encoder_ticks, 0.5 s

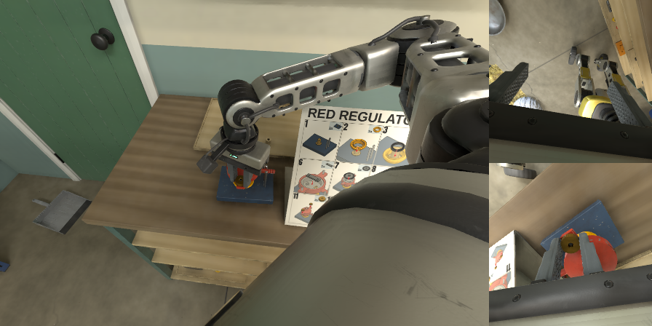R joints 72 64 -92 127 -108 80 132, 331 -236 918, 0 0 -100, 93 37 0, 24. L joints -3 124 36 118 -45 97 -137, 292 278 1247, 0 0 -100, 0 -100 0, 110. Torso joints 475. Base. Head -41 51. Camera 98 -49 1343, 48 -41 -77, -65 -76 0
2863,2781,1003,3490,823,2958,3553,24,2011,3460,2460,3389,1536,3157,492,110,475,0,0,2048,1587,2626

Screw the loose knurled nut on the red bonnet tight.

2863,2779,1003,3489,823,2962,3565,39,2011,3460,2460,3389,1536,3157,492,110,475,0,0,2048,1587,2626
